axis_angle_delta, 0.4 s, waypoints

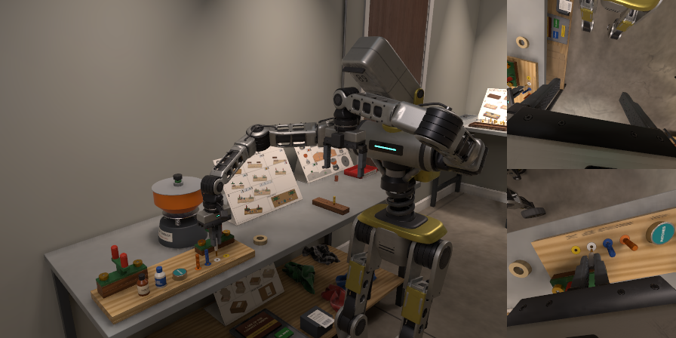R 511 -387 103, -1 0 -100, 100 -1 -1, 10. L 276 -37 391, 0 0 -100, 0 100 0, 110. Base. Camera 1234 648 773, -63 -72 -31, -75 67 -3

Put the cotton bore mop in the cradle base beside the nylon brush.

right position: 0.1 0.1 -0.9; gripper: 0.0
left position: 0.0 0.0 0.0
base: 0.0 0.0 0.0
